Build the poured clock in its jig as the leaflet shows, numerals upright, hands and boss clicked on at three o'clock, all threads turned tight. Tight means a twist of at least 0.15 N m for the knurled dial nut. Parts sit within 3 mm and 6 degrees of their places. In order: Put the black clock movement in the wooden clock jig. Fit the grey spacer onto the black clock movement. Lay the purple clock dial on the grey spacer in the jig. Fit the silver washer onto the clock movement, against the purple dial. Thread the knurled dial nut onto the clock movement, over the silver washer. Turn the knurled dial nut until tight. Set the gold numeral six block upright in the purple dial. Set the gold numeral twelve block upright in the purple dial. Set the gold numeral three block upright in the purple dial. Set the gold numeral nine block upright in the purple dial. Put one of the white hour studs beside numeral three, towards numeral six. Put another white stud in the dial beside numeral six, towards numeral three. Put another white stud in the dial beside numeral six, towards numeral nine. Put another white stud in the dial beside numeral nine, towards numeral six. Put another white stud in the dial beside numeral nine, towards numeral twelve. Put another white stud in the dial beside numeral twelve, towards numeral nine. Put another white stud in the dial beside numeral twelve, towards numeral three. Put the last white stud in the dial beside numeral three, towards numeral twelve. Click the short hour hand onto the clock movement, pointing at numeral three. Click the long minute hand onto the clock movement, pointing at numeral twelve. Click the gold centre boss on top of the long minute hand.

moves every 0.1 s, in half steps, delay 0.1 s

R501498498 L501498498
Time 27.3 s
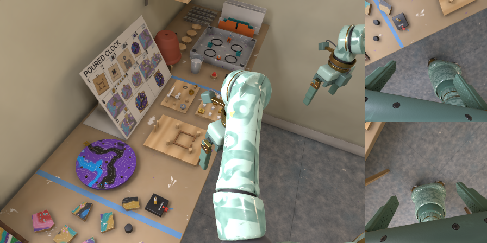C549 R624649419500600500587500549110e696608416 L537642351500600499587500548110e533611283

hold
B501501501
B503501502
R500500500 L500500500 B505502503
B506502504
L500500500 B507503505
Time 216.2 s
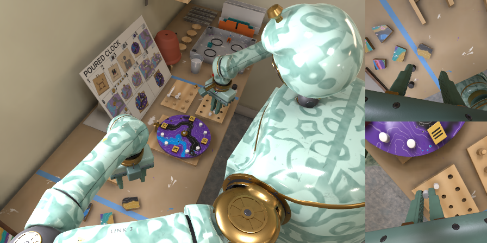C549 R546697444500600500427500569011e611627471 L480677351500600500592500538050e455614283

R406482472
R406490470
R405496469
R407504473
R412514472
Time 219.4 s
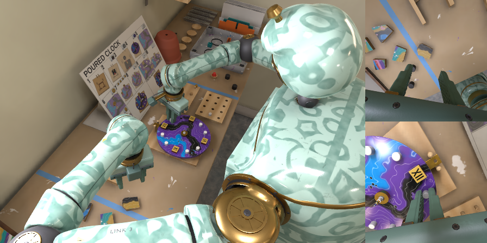C549 R506701432500600500427500569011e571637464 L480677351500600500592500538050e455614283

hold
hold
hold
R500492500
R500480500
R513472505
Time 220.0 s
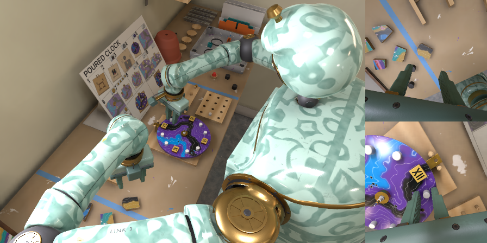C549 R506700432500600500427500569021e571637464 L480677351500600500592500538050e455614283

R542472519
R569478531
R585488540
R593498543
R593504543
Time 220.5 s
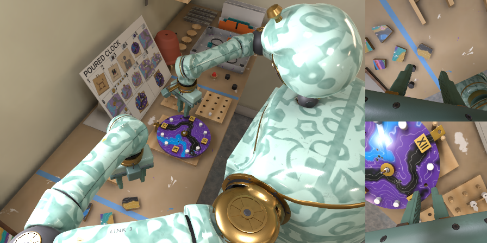C549 R519695438500600500427500569021e584632470 L480677351500600500592500538050e455614283

R593512543
R591522542
R577530534
R548536520
R522532509
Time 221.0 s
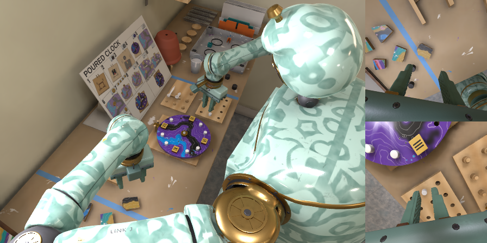C549 R543699449500600500427500569021e610628471 L480677351500600500592500538050e455614283

hold
R502504501
hold
hold
R501510498
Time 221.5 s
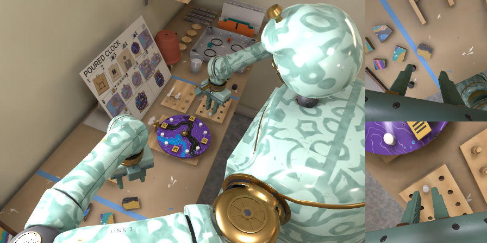C549 R546704450500600500427500569021e612629471 L480677351500600500592500538050e455614283

R501522498500498500500
R501524498
R500520500
R500512500
hold
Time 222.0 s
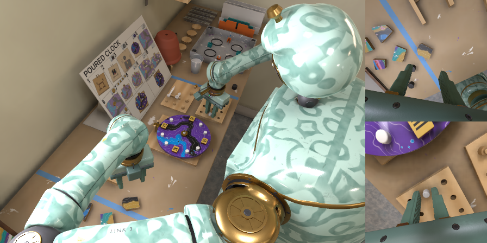C549 R546709450501600500427500568021e611631470 L480677351500600500592500538050e455614283

hold
R501498498500500500486
hold
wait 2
R500498500
R500486500500500500496
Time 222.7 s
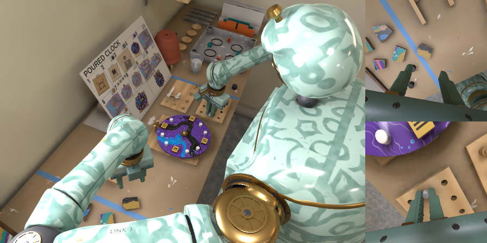C549 R546709450501600500427500568011e611631470 L480677351500600500592500538050e455614283

R498470499
R482448491
R460434481500500500500
R433444468
R414462458500500500500
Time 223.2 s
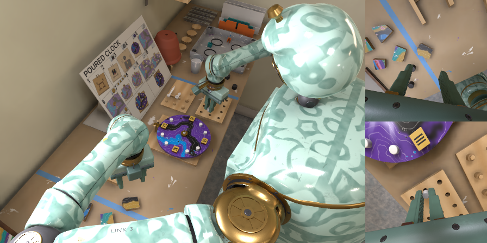C549 R541699448500600500427500568011e608628471 L480677351500600500592500538050e455614283

R404482454
R404498454
R428516464
R457528478
R482520491
